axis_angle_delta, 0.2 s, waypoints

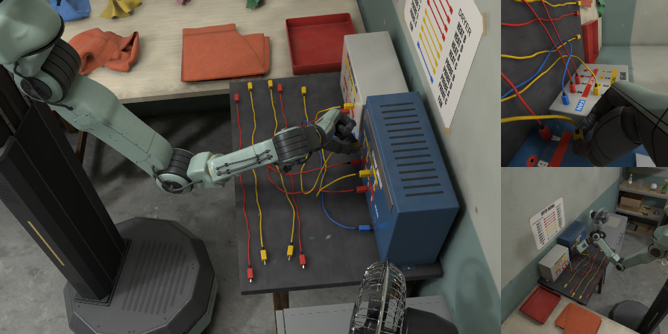R 754 138 121, 77 13 -63, -17 99 -1, 1, tips 21 42 148, 21 69 150, 8 54 76, -14 51 67. Base. Camera 713 -761 1222, -16 58 -80, 98 17 -7

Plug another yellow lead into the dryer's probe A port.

position: 0.4 0.1 -0.1; rotation: 0.65 -0.76 0.00 0.5; gripper: 0.0; thumb: 0.1 1.9 -0.6; index: 0.3 -1.9 -0.7; middle: 0.0 -0.1 0.0; ring: 0.0 -0.1 0.1
base: 0.0 0.0 0.0
